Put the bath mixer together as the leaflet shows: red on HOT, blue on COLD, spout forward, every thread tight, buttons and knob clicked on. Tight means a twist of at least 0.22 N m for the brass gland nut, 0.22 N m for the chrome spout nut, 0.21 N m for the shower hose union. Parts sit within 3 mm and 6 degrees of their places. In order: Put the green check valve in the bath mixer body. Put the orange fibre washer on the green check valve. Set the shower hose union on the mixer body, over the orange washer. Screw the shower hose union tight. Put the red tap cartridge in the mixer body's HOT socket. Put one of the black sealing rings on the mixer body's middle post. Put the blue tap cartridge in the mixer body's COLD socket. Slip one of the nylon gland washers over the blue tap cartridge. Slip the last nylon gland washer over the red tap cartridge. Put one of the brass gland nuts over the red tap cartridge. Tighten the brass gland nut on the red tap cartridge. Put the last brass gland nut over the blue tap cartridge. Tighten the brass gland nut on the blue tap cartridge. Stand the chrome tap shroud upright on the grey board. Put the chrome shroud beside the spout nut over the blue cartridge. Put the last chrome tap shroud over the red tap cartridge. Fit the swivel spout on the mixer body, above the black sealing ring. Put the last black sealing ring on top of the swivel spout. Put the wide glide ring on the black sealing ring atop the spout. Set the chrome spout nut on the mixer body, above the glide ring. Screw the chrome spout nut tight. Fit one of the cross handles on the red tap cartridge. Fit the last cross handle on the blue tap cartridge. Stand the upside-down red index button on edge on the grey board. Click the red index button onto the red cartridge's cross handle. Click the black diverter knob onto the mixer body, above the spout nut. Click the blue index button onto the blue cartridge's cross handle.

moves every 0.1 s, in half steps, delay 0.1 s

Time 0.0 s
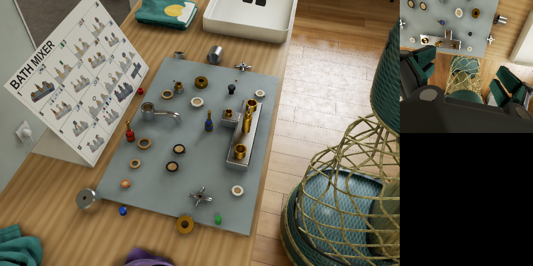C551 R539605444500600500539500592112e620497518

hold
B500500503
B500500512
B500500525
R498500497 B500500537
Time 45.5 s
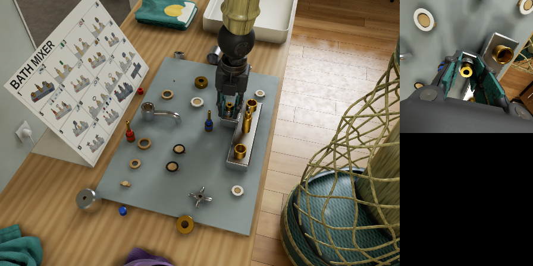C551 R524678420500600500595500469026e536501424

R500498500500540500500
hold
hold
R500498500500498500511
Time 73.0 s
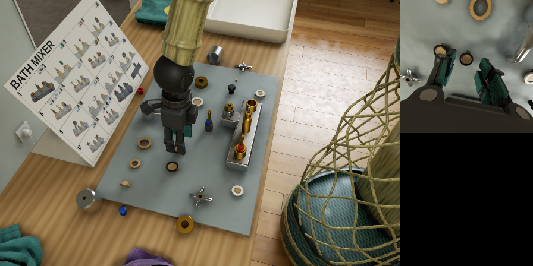C551 R489682394501600500526500597049e526515429

R502500499
hold
R500502500
R500514500
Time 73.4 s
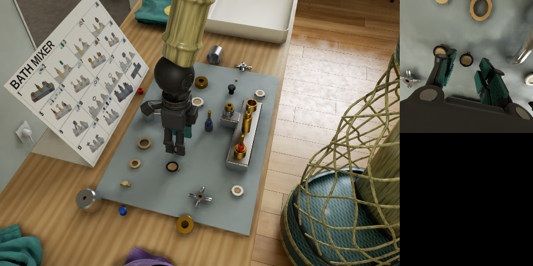C551 R489682394500600500526500597049e526516429

R500526500
R500528500
R500522500
R503512501
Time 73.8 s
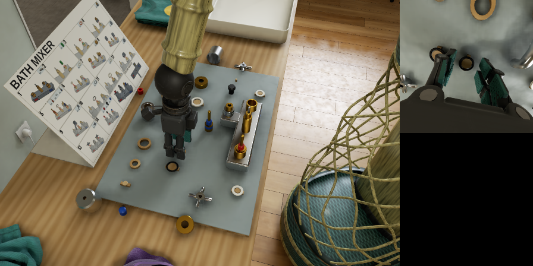C551 R489687394500600500526500597049e525519428

hold
hold
R500500500501500502460
R500500500501500502460
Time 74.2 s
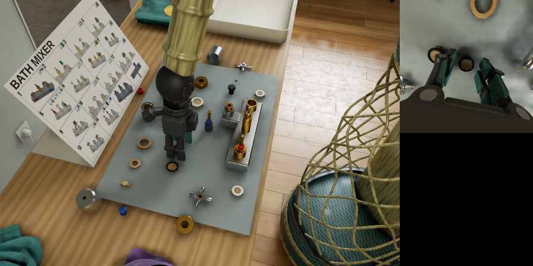C551 R489688394500600500526500597049e525521427

R500500500500500500460
R500498500500500500463
hold
R502500499
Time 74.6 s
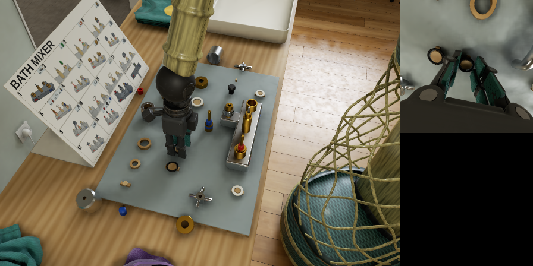C551 R489688394499600500526500597029e525521427

hold
hold
hold
R500490500
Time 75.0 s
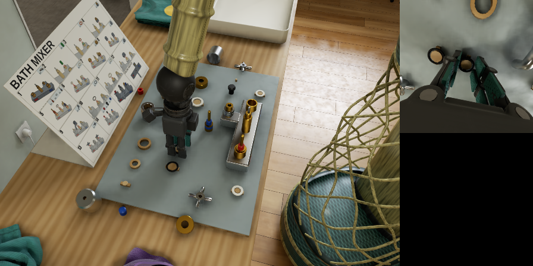C551 R489688394499600500526500597029e525521426

R502478499
R511468502
R523462507
R536446508
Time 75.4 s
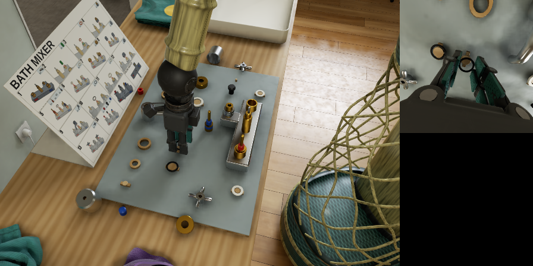C551 R491683394499600500526500597029e527517427

R548430512e531428516
R556422514
R560424516501500497500
R567430517
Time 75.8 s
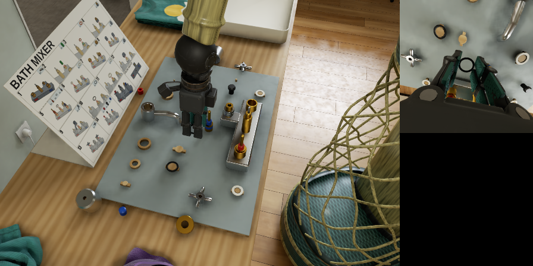C551 R502668397499600500526501597029e534502429

R573438518
R581450520
R587460521
R587480521
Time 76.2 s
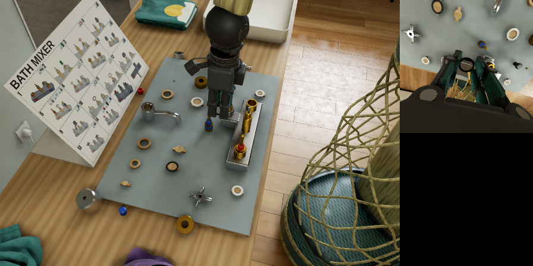C551 R518656402499600500526500597029e545486430

R582498521
R562514515
R540520510
R519514504
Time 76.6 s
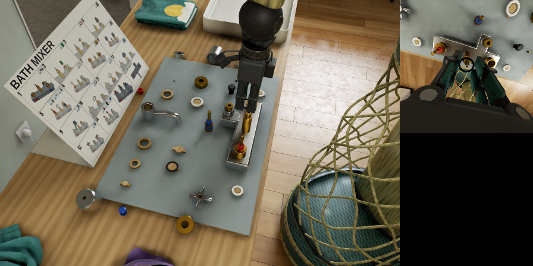C551 R534656406500600500526500597029e552481425

hold
hold
hold
R502520499498500501500
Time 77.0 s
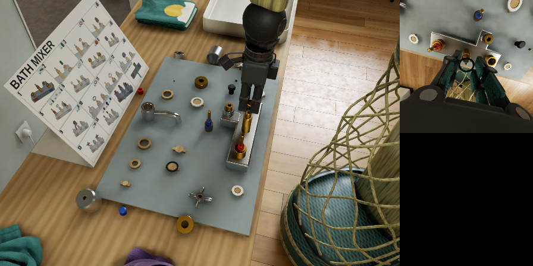C551 R535657406500600500526500597029e552482423

R502538499
R500546500497500499500
R499538498
R500522500
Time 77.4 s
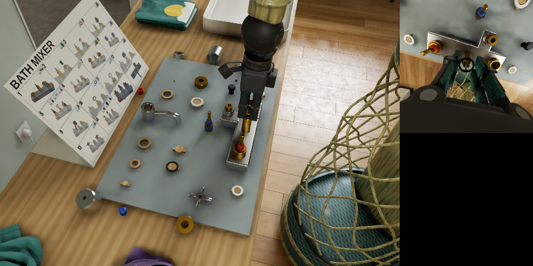C551 R535665406500600499526501597029e548487420

R501506502
hold
hold
R499500498
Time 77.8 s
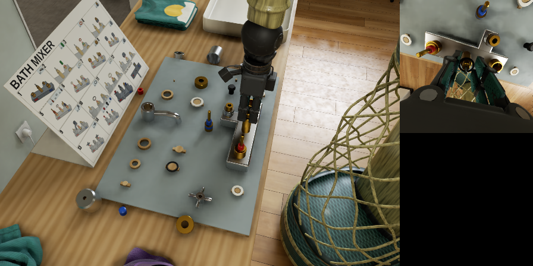C551 R535667406500600498526502597029e547490419

R499504498
R502508499
R502510499
R500512500
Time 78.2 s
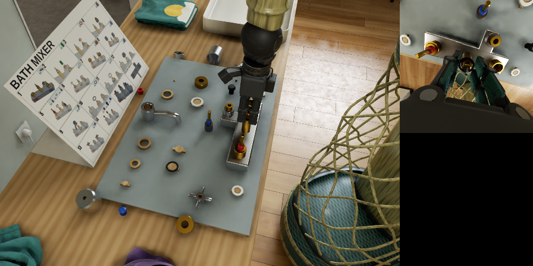C551 R535668406500600498526502597029e547491418

R500512500
R500510500
R500510500
R502510499
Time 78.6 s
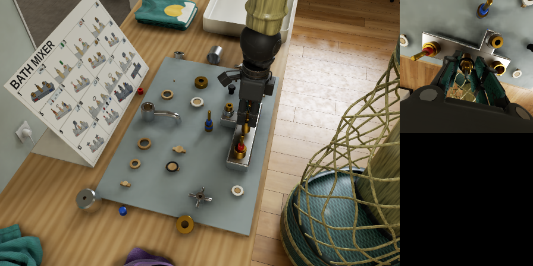C551 R535671406500600498526502597029e545493417

R502510499
R500510500
R500510500
R500510500
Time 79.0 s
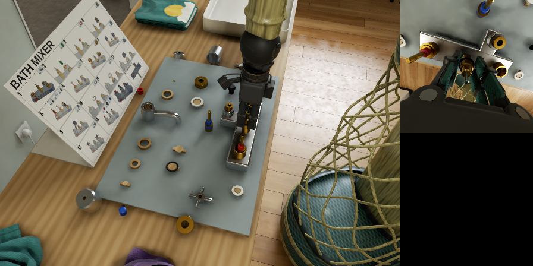C551 R535673406500600498526502597029e544495416

R500512500
R502512499
R502510499
R500510500
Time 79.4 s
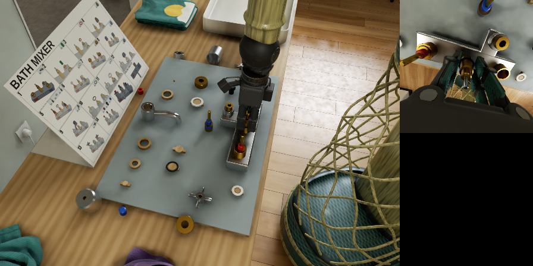C551 R535676406500600498526502597029e543498414

R500510500
R500510500
R500510500
R500510500
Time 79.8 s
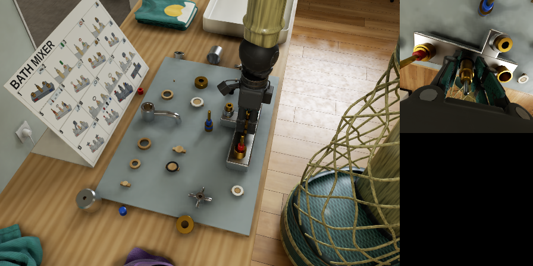C551 R535678406500600498526502597029e543500413

R501510502
R501510502
R500512500
R502512499
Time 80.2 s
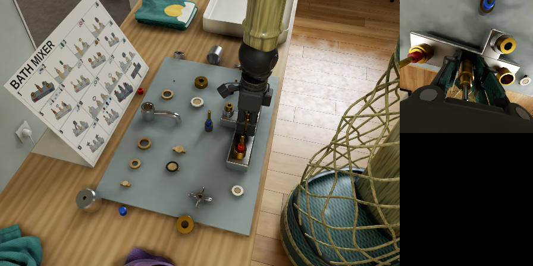C551 R535680406500600498526502597029e542502412

R502510499
R500510500
R500500500
hold
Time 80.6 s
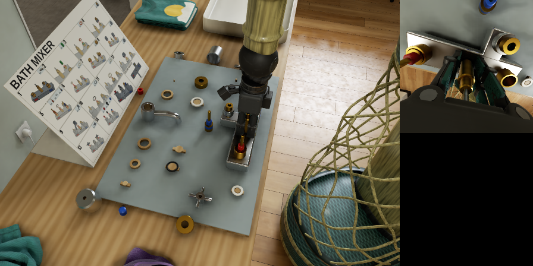C551 R535682406500600499526501597029e541504411

hold
hold
hold
hold
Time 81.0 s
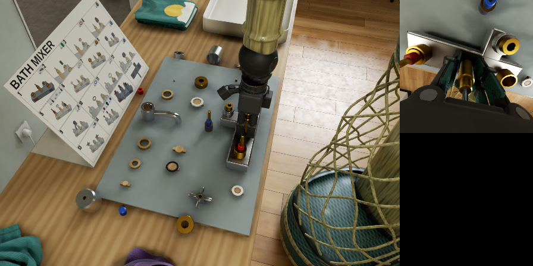C551 R535682406500600498526502597029e541504411

R500500500500500500511
hold
hold
hold
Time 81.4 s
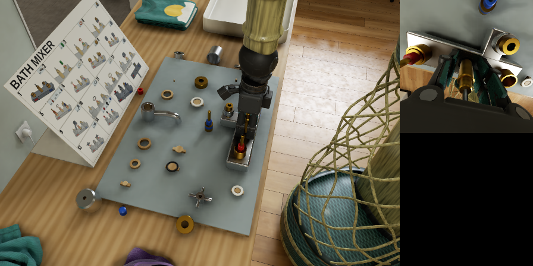C551 R535682406500600498526501597040e541504411

R499498498
hold
hold
hold
R500484500
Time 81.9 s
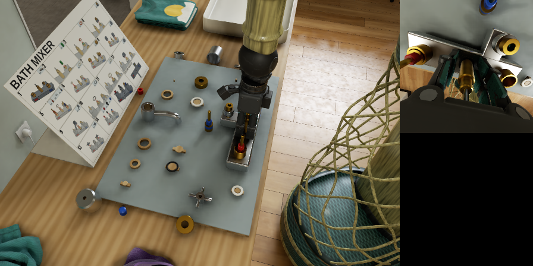C551 R535681406500600498526502597040e541504411

R500464500
R503442501
R503428501
R500414500
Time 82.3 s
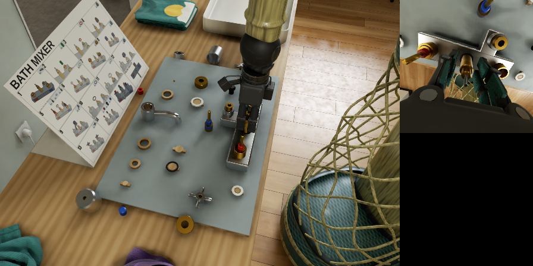C551 R535672406500600498526502597040e544497414

R494412502500500500491
R470440509502492499500
R445476518502484499500
R427508523502480499500
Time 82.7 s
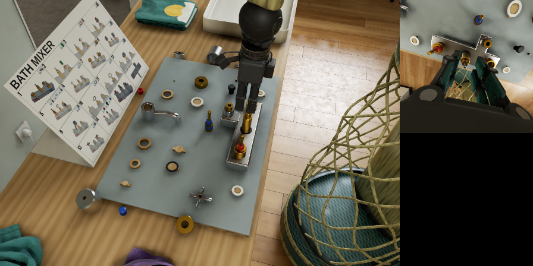C551 R531657408500600499522501598031e551482425

R424526522502476499500
R430532521502476499500
R441530519501480502500
R456526513501486502500e468532525
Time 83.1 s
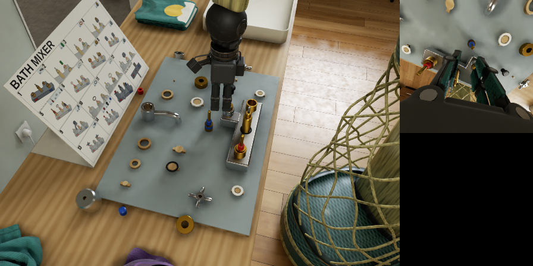C551 R515662412501600500505500600031e541488436

R470520509e476524518
R484512505e489512505
Re499502498
hold
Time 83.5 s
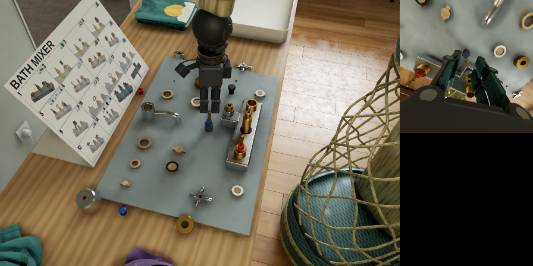C551 R510666414501600500501500600031e535494440

hold
R500516500500498500500
R500534500
R502548499
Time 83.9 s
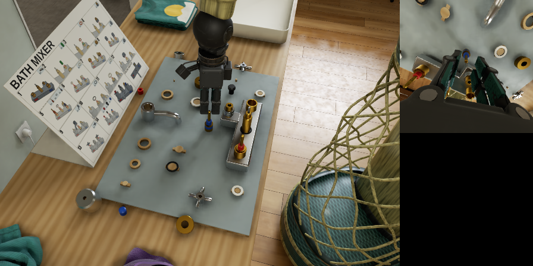C551 R510668414500600500500500600031e535495439

R501554497
R502550499
R502540499
R500530500
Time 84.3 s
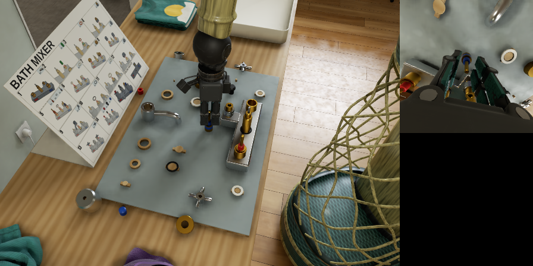C551 R510679414501600500500500600031e531504434

R501524502
R500512500
hold
hold
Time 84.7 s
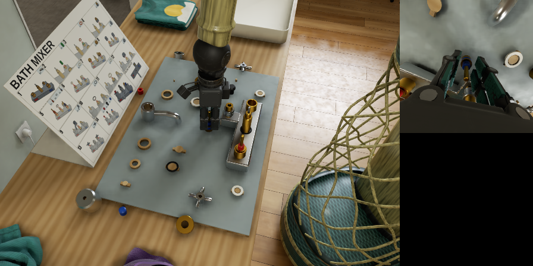C551 R510683414500600500500500600031e529508432

R502498499500500500468
hold
hold
hold
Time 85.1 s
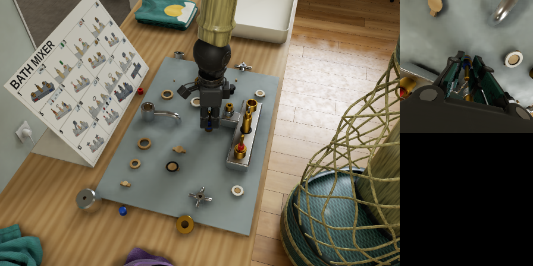C551 R510683414500600500500500600011e529508432

hold
hold
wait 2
R500492500
R500482500
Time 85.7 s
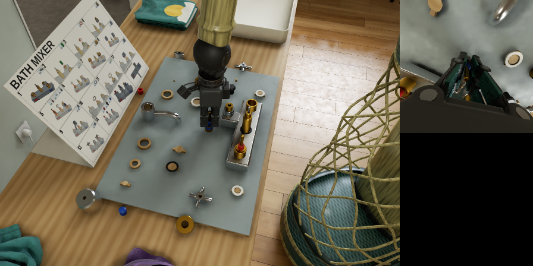C551 R510683414500600500500500600010e529508432

R501470502500502500500
R503456501500504500500
R509436504500508500500
R519420507500510500500
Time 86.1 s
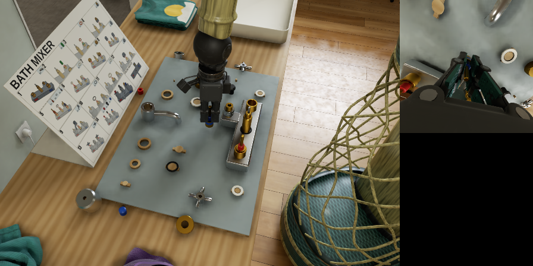C551 R510677414500600500501500600010e531503434

R541420517500514500500
R563434524500518500500
R576462530500520500500
R584490535502520499500
